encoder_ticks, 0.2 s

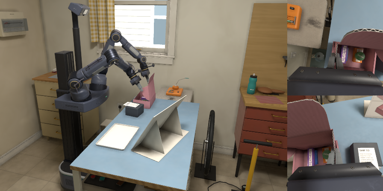R joints -22 62 38 95 -94 69 108, 484 121 162, 59 -3 -81, -7 -100 -1, 2. L joints -32 35 -62 108 35 32 -44, 490 329 167, 33 1 -94, 7 -100 1, 3. Torso joints 563. Base. Camera 1003 -1628 776, -26 90 -34, 96 28 1
1798,2751,2485,3126,981,2833,3278,2,1679,2443,1338,3271,2447,2411,1553,3,563,0,0,2048

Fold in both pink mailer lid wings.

1742,2770,2432,3190,872,2866,3449,0,1774,2340,1479,3389,2549,2212,1413,6,563,0,0,2048
